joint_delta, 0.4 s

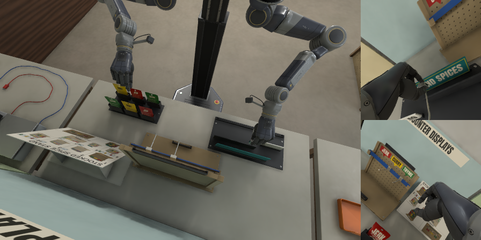R joints 79 89 -92 121 45 -38 50, 512 -235 297, 41 9 -91, 88 21 42, 5, tips 15 32 125, 16 61 125, 6 44 75, -10 40 66, -21 39 60. L joints 80 78 -115 100 30 -30 61, 515 353 111, 21 -2 -98, -98 -7 -20, 0, tips 15 -37 124, 17 -58 125, 7 -44 67, -10 -40 59, -21 -40 53. Torso joints 595. Base. Camera 870 99 874, -42 -13 -90, -29 96 0

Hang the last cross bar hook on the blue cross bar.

R500497498500497500500501t500500500i499500500m500500500r500500500l500500500 L367540577501556387545500t501484494i502516493m500500496r500499498l500499497 T501 B500500500
